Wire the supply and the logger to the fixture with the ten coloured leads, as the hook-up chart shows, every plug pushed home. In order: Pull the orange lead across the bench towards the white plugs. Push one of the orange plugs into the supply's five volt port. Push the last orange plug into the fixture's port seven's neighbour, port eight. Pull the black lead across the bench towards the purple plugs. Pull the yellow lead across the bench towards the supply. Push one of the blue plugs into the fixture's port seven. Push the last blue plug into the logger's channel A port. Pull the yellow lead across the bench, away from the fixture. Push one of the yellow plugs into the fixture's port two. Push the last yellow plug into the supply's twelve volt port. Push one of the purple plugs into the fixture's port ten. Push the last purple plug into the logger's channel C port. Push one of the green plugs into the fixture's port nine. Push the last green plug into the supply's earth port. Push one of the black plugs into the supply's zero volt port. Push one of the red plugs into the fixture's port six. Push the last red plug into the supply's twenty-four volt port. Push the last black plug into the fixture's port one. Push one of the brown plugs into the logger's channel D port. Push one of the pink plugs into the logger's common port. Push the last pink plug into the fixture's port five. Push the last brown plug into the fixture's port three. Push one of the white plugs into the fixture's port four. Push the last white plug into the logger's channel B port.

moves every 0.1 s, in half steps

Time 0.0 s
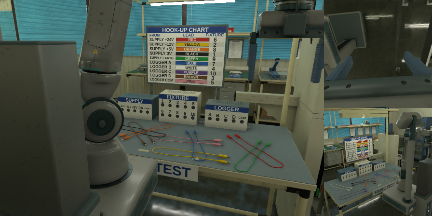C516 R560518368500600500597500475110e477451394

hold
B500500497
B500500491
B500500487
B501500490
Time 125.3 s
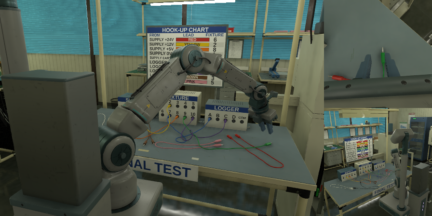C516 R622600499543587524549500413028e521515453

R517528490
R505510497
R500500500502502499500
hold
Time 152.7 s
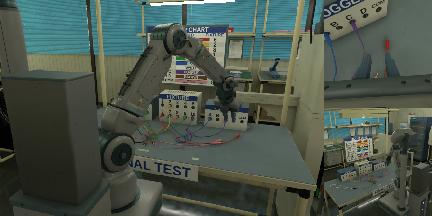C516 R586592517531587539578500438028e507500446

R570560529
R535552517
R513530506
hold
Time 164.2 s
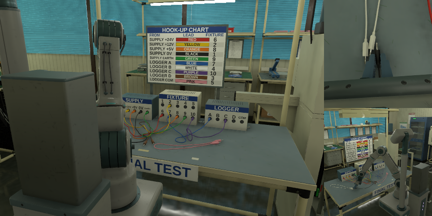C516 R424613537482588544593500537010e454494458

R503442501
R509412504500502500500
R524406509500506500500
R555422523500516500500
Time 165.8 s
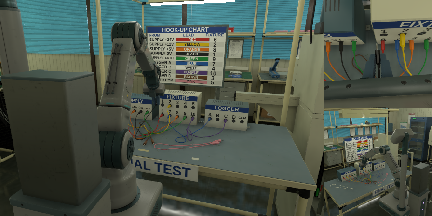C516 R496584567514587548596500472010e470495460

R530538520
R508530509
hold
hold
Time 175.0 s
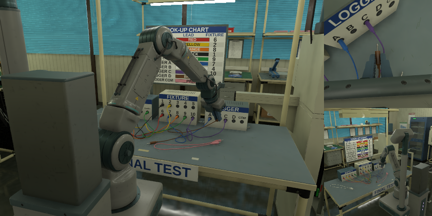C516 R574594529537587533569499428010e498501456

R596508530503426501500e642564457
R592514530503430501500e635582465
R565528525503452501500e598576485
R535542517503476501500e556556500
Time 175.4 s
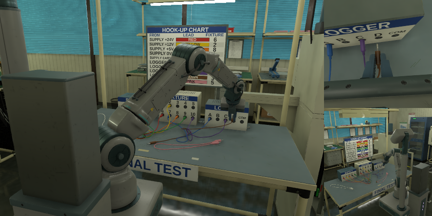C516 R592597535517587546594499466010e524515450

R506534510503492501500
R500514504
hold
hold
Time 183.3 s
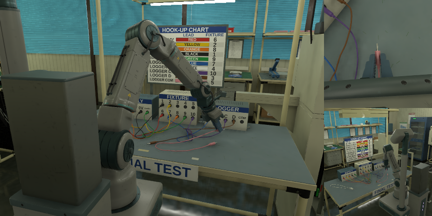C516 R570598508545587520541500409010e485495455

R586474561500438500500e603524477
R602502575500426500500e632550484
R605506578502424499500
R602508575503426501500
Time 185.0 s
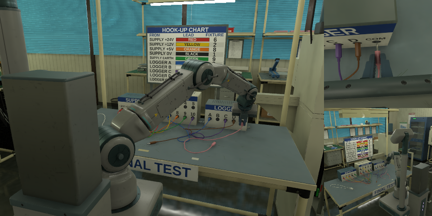C516 R604603535515587548595500470010e530527454

R507500524
R508502530
R508502534
R509502536
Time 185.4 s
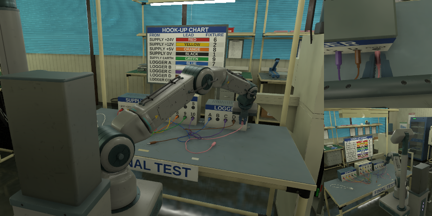C516 R606602538514587547596500470010e531533458

R510502533
R506502526505500497500
R504502514
R499502503
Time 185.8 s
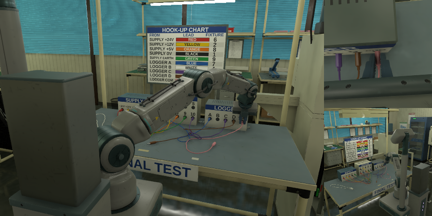C516 R606602539514588545595501470010e531535459

R498502501
hold
R498502504
R499502503
R499502503503498501518
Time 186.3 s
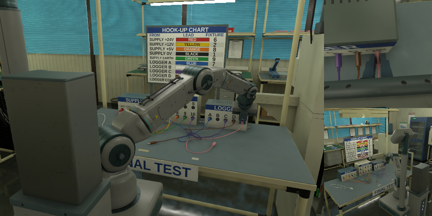C516 R606602539515587547595500470010e531532458

hold
hold
hold
R500496496
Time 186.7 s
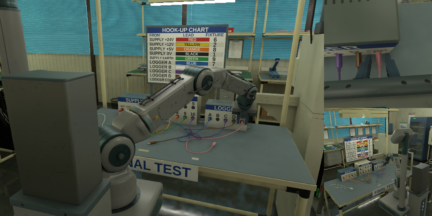C516 R606603540515587548596500471028e531532458

R496478481
R485458462500502500500
R459454441500504500500
R431466425500508500500
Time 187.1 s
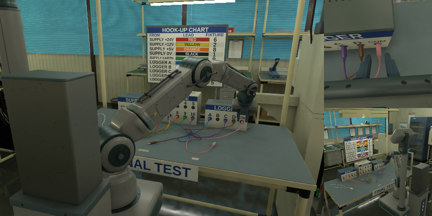C516 R602597533515586548595500469028e527521452

R409486414500510500500
R396500413500512500500
R392510410498514501500
R394510409498514501500
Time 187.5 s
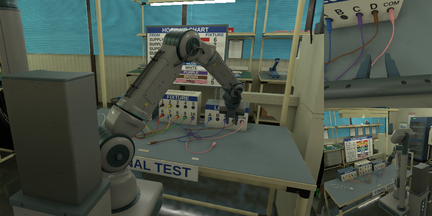C516 R582595515520586547592500461028e513500439

R395510411498512501500
R400512415498512501500
R424526438498510504500
R455540462499506503500
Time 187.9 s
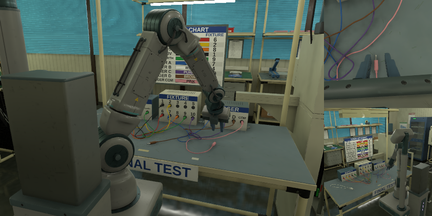C516 R563598499524586545588500453028e501489428

R481534483498502501500
hold
hold
hold
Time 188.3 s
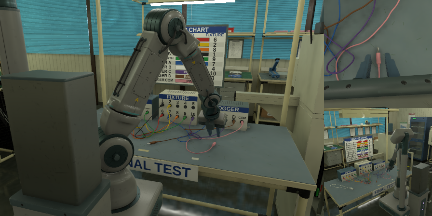C516 R560602497524586544588499452028e501489427

R502502499
hold
R500514500
R500536500499504503500
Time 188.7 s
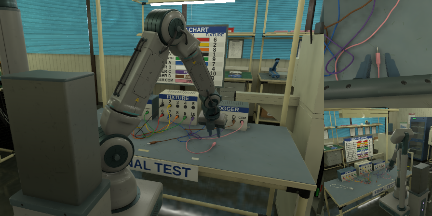C516 R560603496524587544588499452028e502490428

R500554500
R499554503
R500538500
R500518500
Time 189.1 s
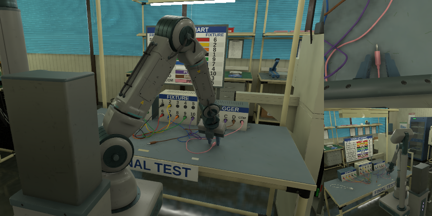C516 R560613497524587543587500451028e510494429

hold
hold
R500500500500502500472
hold
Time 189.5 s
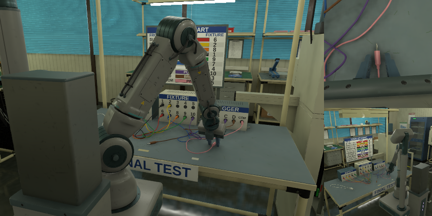C516 R560613497524587543587500451023e510494429

R500500500500500500500
hold
hold
hold
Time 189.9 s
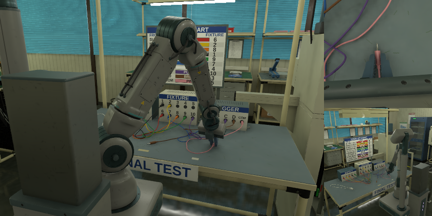C516 R560613496524587543587500451010e510494429

R500470500
R499436503
R495406515500498500500
R487402533500496500500
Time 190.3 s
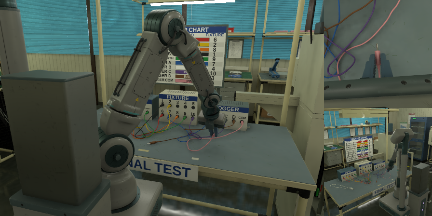C516 R560600498524587543587500451010e501490429

R476420570500492500500
R463446603500490500500
R456466623500488500500
R453470627500486500500
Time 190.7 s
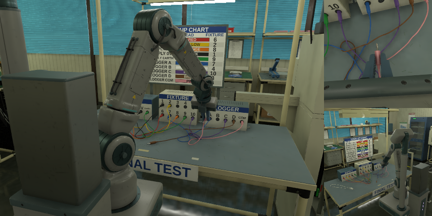C516 R552589519520587545591500458010e493489436

R453470627500486500500
R453472627502486499500
R454478624502486499500
R460488614502488499500
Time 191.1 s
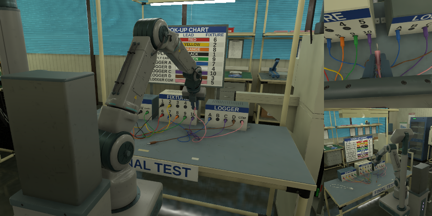C516 R543583545516587546594500467010e491494449

R476516581500492500500
R490538543
R499532514
hold
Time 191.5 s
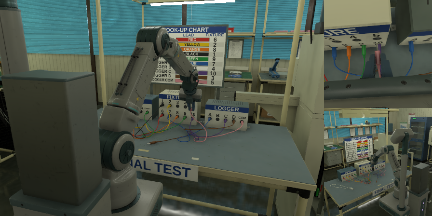C516 R541589554515587547595500469010e492499458

hold
hold
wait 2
R505500504502500499500
R508500509502502499500
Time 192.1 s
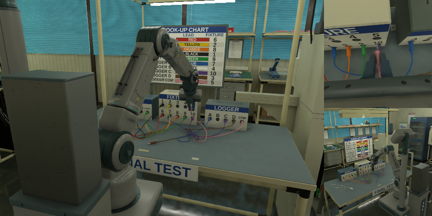C516 R541589554515587547595500469010e492500458

R509500516
R508500521
R510498524
R511500526
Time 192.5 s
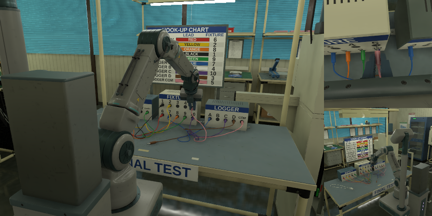C516 R543589557515587547595500469010e493502461

R512500532
R511500535
R512500532
R509500523
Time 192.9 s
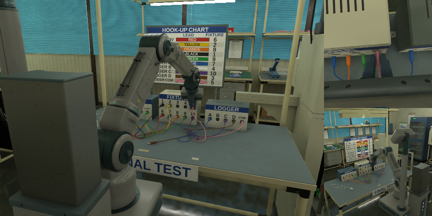C516 R544589560514588545595500469010e494505464

R506500510
R502500499
R501500497
R501500497
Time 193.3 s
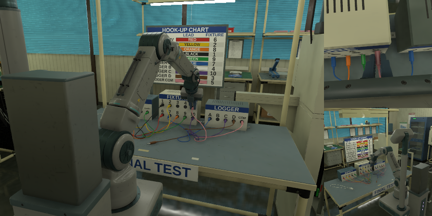C516 R544589560516587547595500469010e494504463

hold
hold
R500500500502500499518
hold
hold
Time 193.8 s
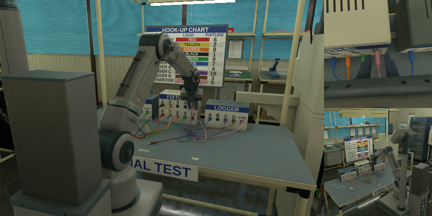C516 R544589560516587547595500469028e494504463

hold
R497488490
R493468476
R480458458500488500500e488464456
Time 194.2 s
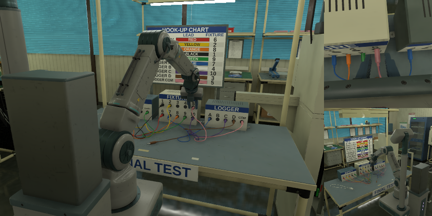C516 R543586558516586548595500469028e493501460

R464466442500466500500e502458436
R452484433498446501500
R448500435500434500500
R446514439500428500500
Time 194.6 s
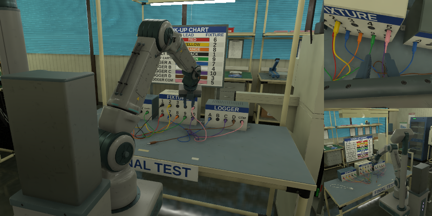C516 R534582545500587550600500501028e495494447

R445520442500426500500
R445520442498426501500
R443518443498426501500
R445518442498428501500
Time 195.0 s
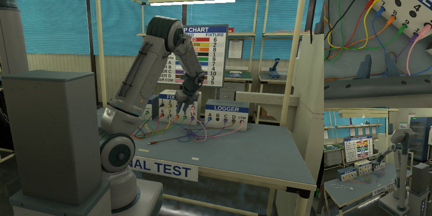C516 R523586534475587543586500551028e503494439

R445520442500428500500
R445520442500426500500
R444518444500426500500
R445518442498428501500
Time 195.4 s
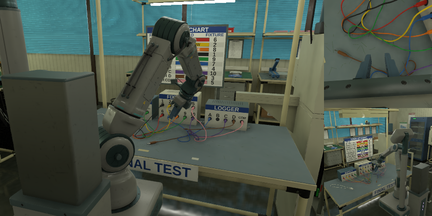C516 R511590522457587525550499587028e507495437

R445520442498428501500
R445520442500428500500
R446518443500428500500
R443518443500428500500
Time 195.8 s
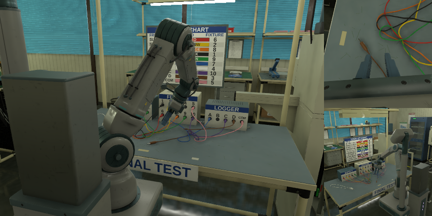C516 R500594510450587500500500600028e508496438

R444518444500428500500
R453528451500438500500
R468540465498456501500
R482538481498476501500
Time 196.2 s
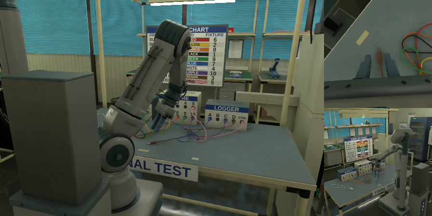C516 R491599500454587479458500591028e508498441

R493520492
hold
hold
hold
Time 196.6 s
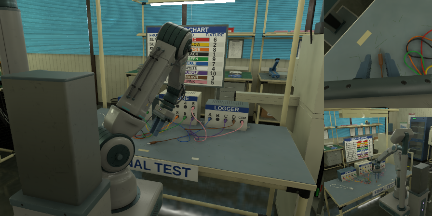C516 R490602499455586477455500589028e509499442

R499524505
R499548510501500497500
R501558509
R501548502
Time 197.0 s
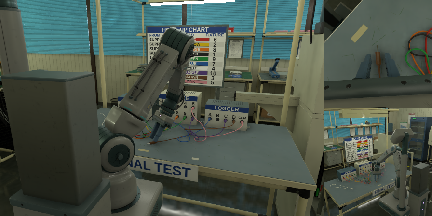C516 R490611500456587477455500589028e511502446

R500528500
hold
R500500500
R500500500500500500472
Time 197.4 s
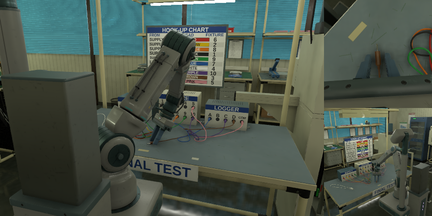C516 R490613500456587477455500589028e513504448

R500500500
hold
hold
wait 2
R500472500
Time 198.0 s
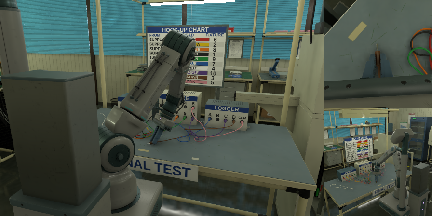C516 R490613500456587477455500589010e513504448

R500444500
R503414505500506500500
R509406516500518500500
R517424534500540500500
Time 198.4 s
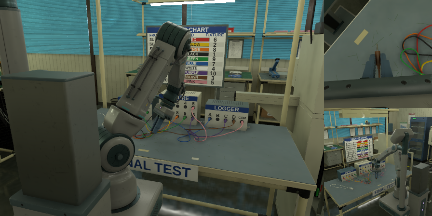C516 R490598502455587480460500592010e508498442

R525452550501558502500
R531476561499568503500
R532484563499570503500
R529486562500570500500
